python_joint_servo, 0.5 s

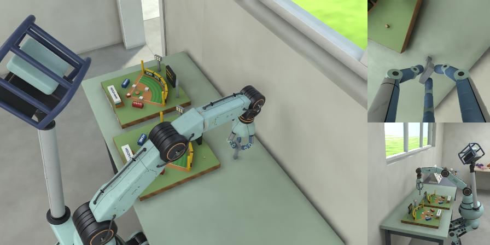R joints 4 35 48 2 88 11, 599 -40 92, -7 2 -100, 96 -26 -7, 25, tips 0 -21 147, 18 11 146, -17 10 147. Torso joints 109. Base. Camera -93 -579 1154, 41 54 -74, 79 -61 -1
arm.servo_j([0.078, 0.616, 0.836, 0.035, 1.544, 0.188])
arm.gripper.move(0.025)
arm.move_thumb(0.000, -0.021, 0.147)
arm.move_index(0.018, 0.011, 0.146)
arm.move_middle(-0.017, 0.010, 0.147)
torso.move(0.109)
base.move(0.000, 0.000, 0.000)

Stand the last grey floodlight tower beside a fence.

arm.gripper.move(0.015)
arm.move_thumb(0.000, -0.018, 0.147)
arm.move_index(0.011, 0.006, 0.146)
arm.move_middle(-0.016, 0.009, 0.147)
